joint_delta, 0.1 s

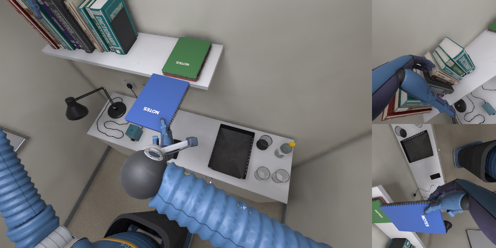R joints 139 46 -89 122 109 -78 -127, 531 -64 770, 84 46 -29, -26 -14 -96, 9, tips 15 30 146, 23 55 142, 5 55 142, -9 36 57. L joints 135 35 -89 50 91 -98 15, 773 414 952, 0 0 -100, -100 0 0, 116, tips 15 27 139, 23 -111 142, 6 -111 142, -10 -112 137. Torso joints 414. Camera 361 -256 1234, 37 24 -90, 34 -93 -11

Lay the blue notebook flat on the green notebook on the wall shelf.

R485496497484483505487491t502525496i497484493m500484493r500500500 L500500500499500500500500
